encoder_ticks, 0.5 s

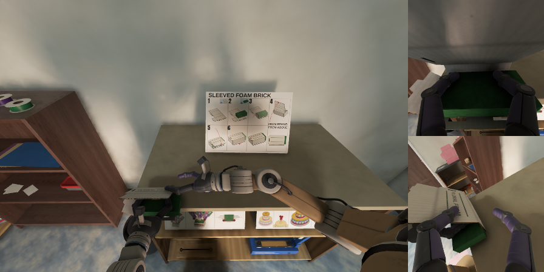R joints 18 30 -33 110 -35 -19 155, 443 -57 82, 54 77 -34, 67 -64 -38, 66, tips 0 -41 146, 0 41 146. L joints -9 -4 -36 104 17 -19 78, 440 22 40, 91 -35 -24, -36 -93 0, 66, tips 0 41 146, 0 -41 147. Torso joints 487. Base. Camera 99 -33 549, 73 -29 -62, -36 -93 0
2258,2389,1677,3297,1654,1835,3807,66,0,-41,146,0,41,146,1946,1999,1634,3231,2244,1830,2938,66,0,41,146,0,-41,147,487,0,0,2048

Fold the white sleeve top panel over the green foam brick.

2363,2390,1685,3161,1604,1924,3773,68,0,-44,146,0,41,146,1947,1996,1636,3220,2248,1826,2937,68,0,42,146,0,-43,147,486,0,0,2048
